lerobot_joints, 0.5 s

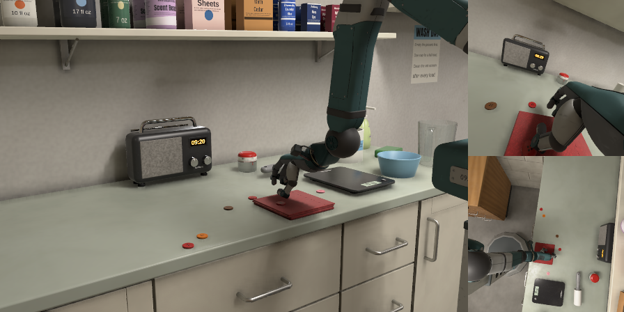R joints 85 46 128 -50 31, 139 -522 35, 35 -34 -87, -33 -92 22, 21, tips 17 22 107, 17 73 107, 6 44 74. Torso joints 723. Camera 819 350 371, -53 -82 -22, -84 54 -2
{"j1.pos": 84.7, "j2.pos": 46.2, "j3.pos": 127.7, "j4.pos": -49.6, "j5.pos": 31.4, "grip.pos": 22, "thumb_x.pos": 16.6, "thumb_y.pos": 21.8, "thumb_z.pos": 106.7, "index_x.pos": 16.7, "index_y.pos": 72.6, "index_z.pos": 107.3, "middle_x.pos": 6.4, "middle_y.pos": 43.8, "middle_z.pos": 74.3, "t1.pos": 722.9}

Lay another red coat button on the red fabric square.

{"j1.pos": 83.0, "j2.pos": 45.2, "j3.pos": 124.6, "j4.pos": -44.8, "j5.pos": 11.2, "grip.pos": 22, "thumb_x.pos": 16.7, "thumb_y.pos": 22.1, "thumb_z.pos": 107.4, "index_x.pos": 16.7, "index_y.pos": 72.7, "index_z.pos": 107.3, "middle_x.pos": 6.4, "middle_y.pos": 43.8, "middle_z.pos": 74.4, "t1.pos": 723.0}
